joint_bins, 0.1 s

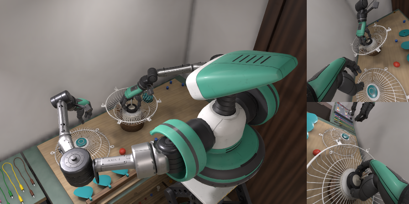R joints 83 29 -96 82 87 -41 -5, 543 -1 140, 0 1 -100, 55 84 1, 49, tips 14 15 124, 24 78 125, 6 80 126, -10 40 63, -21 39 57. L joints 78 63 -75 86 107 -64 -43, 529 272 233, -1 1 -100, -50 87 1, 26, tips 15 -26 124, 24 -67 125, 6 -67 125, -10 -40 66, -21 -39 59. Torso joints 350. Base. Camera -349 637 1159, 56 -49 -67, -64 -77 4

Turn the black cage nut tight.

126 127 130 137 94 116 182 92 128 128 128 128 128 128 128 127 128 128 128 128 128 128 127 128 128 128 128 128 128 128 70 128 128 128 128 128 128 128 128 128 128 128 128 128 128 128 128 128 128 128
